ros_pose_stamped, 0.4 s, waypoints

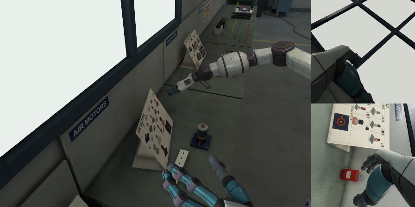R 912 -497 180, 65 -38 -65, 51 86 1, 83, tips 21 7 153, 33 109 155, 9 110 154. L 570 451 602, 79 -59 17, -50 -77 -39, 119, tips 21 14 152, 30 -130 154, 6 -130 154. Base. Camera 524 780 1003, 32 -75 -58, -93 -37 -2
right_pose: {position: {x: 0.9117, y: -0.4966, z: 0.1797}, orientation: {x: 0.239, y: 0.877, z: -0.107, w: 0.402}}
right_gripper: {position: 0.0828}
right_thumb: {thumb_x: 0.0213, thumb_y: 0.0065, thumb_z: 0.1531}
right_index: {index_x: 0.0335, index_y: 0.1094, index_z: 0.1548}
right_middle: {middle_x: 0.0089, middle_y: 0.1101, middle_z: 0.1544}
left_pose: {position: {x: 0.5698, y: 0.4512, z: 0.6019}, orientation: {x: 0.556, y: -0.324, z: 0.760, w: 0.091}}
left_gripper: {position: 0.1190}
left_thumb: {thumb_x: 0.0214, thumb_y: 0.0135, thumb_z: 0.1519}
left_index: {index_x: 0.0299, index_y: -0.1296, index_z: 0.1536}
left_middle: {middle_x: 0.0058, middle_y: -0.1301, middle_z: 0.1545}
base: {forward: 0.0000, left: 0.0000, turn_left: 0.000}

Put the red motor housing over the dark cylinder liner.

right_pose: {position: {x: 0.9111, y: -0.4946, z: 0.1806}, orientation: {x: 0.242, y: 0.877, z: -0.107, w: 0.402}}
right_gripper: {position: 0.0829}
right_thumb: {thumb_x: 0.0215, thumb_y: 0.0061, thumb_z: 0.1531}
right_index: {index_x: 0.0335, index_y: 0.1091, index_z: 0.1548}
right_middle: {middle_x: 0.0089, middle_y: 0.1106, middle_z: 0.1543}
left_pose: {position: {x: 0.5698, y: 0.4544, z: 0.6009}, orientation: {x: 0.556, y: -0.322, z: 0.761, w: 0.090}}
base: {forward: 0.0008, left: -0.0131, turn_left: 0.002}
